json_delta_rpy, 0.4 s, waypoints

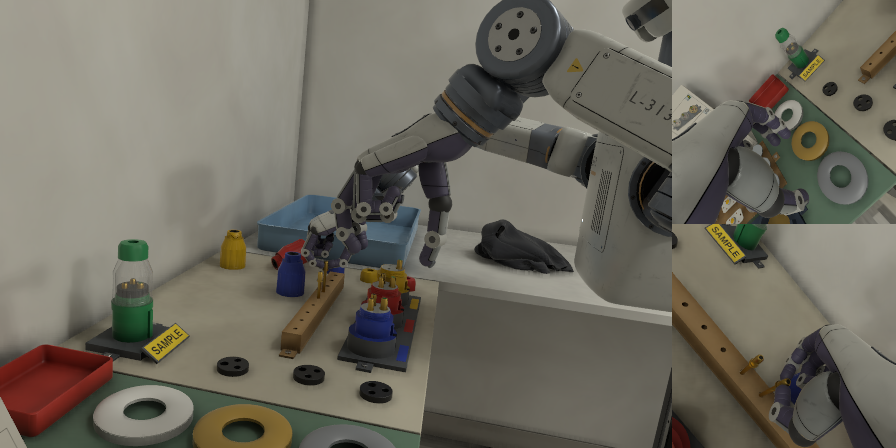R 572 -67 855, 6 3 -100, 94 33 6, 0, tips 18 35 105, 19 55 107, 6 44 71, -10 40 64, -21 39 57. L 415 385 1033, 0 0 -100, -97 26 0, 60, tips 15 -9 125, 24 -84 126, 6 -84 126, -10 -40 66, -22 -39 59. Camera 374 938 1171, 17 -96 -21, -98 -20 9

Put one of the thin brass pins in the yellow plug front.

{"right": {"position": {"x": -21.1, "y": -23.0, "z": 55.8}, "rotation": {"roll": -0.1, "pitch": -0.1, "yaw": 0.0}, "thumb": {"thumb_x": 0.7, "thumb_y": 4.7, "thumb_z": -1.7}, "index": {"index_x": 0.6, "index_y": -4.9, "index_z": -2.0}, "middle": {"middle_x": 0.0, "middle_y": 0.0, "middle_z": -4.6}, "ring": {"ring_x": 0.0, "ring_y": 0.1, "ring_z": -4.7}, "little": {"little_x": 0.1, "little_y": 1.0, "little_z": -3.6}}, "left": {"position": {"x": -0.3, "y": 0.1, "z": 0.2}, "thumb": {"thumb_x": -0.3, "thumb_y": -0.2, "thumb_z": 0.0}, "index": {"index_x": -0.1, "index_y": -0.3, "index_z": 0.0}, "middle": {"middle_x": 0.0, "middle_y": -0.2, "middle_z": 0.0}, "ring": {"ring_x": 0.0, "ring_y": 0.0, "ring_z": 0.1}, "little": {"little_x": 0.2, "little_y": 0.0, "little_z": -0.2}}}
